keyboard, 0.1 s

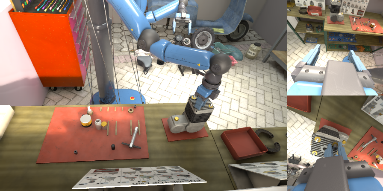R 300 565 498, 1 100 0, -75 1 -66, 21. L 300 525 1114, -3 54 -84, -100 0 4, 94. Base. Camera 803, 6 72 69, 100 -8 0

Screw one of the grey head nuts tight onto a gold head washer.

R> w1 q12
